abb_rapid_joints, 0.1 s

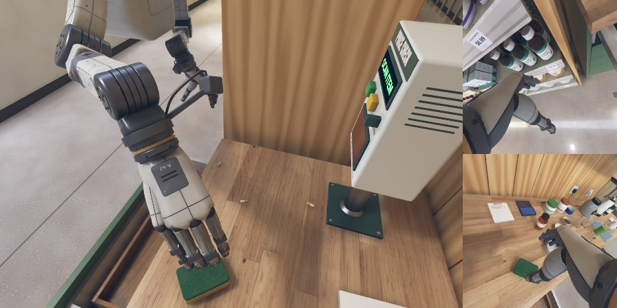R joints 34 54 4 54 39 -63 19, 489 -587 360, 14 14 -98, 69 -72 0, 83, tips 15 -2 124, 21 96 125, 4 96 125, -12 97 122, -28 97 106. L joints -6 14 -66 114 -24 -99 83, 194 6 172, -24 -4 -97, -91 -34 24, 96, tips 15 12 123, 21 -106 124, 4 -106 125, -13 -107 122, -28 -104 102. Torso joints 793. Camera 588 -771 706, -23 69 -69, 95 32 1
T_ROB_R: MoveAbsJ [33.9,53.5,4.2,53.8,39.5,-62.9,18.7], vmax, fine, tool0;
T_ROB_R: g_MoveTo 83.5;
T_ROB_R: Set_thumb [15.3,-2.3,124.3];
T_ROB_R: Set_index [21.0,95.8,125.5];
T_ROB_R: Set_middle [4.0,96.5,125.3];
T_ROB_R: Set_ring [-12.4,97.1,121.6];
T_ROB_R: Set_little [-28.2,97.2,105.6];
T_ROB_L: MoveAbsJ [-6.4,13.7,-66.3,113.7,-24.1,-99.1,82.7], vmax, fine, tool0;
T_ROB_L: g_MoveTo 96.0;
T_ROB_L: Set_thumb [15.0,12.0,123.1];
T_ROB_L: Set_index [21.1,-105.6,124.2];
T_ROB_L: Set_middle [4.0,-106.2,125.3];
T_ROB_L: Set_ring [-12.6,-106.9,121.5];
T_ROB_L: Set_little [-28.2,-104.4,102.2];
Set_torso [793.3];

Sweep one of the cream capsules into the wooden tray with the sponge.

T_ROB_R: MoveAbsJ [34.3,53.8,4.2,53.9,39.5,-63.5,18.7], vmax, fine, tool0;
T_ROB_R: g_MoveTo 84.1;
T_ROB_R: Set_thumb [15.2,-2.6,124.3];
T_ROB_R: Set_middle [4.0,96.0,125.3];
T_ROB_R: Set_ring [-12.5,96.5,121.7];
T_ROB_R: Set_little [-28.2,98.1,105.6];
T_ROB_L: MoveAbsJ [-6.3,13.7,-66.4,114.5,-24.2,-99.8,82.3], vmax, fine, tool0;
Set_torso [768.6];
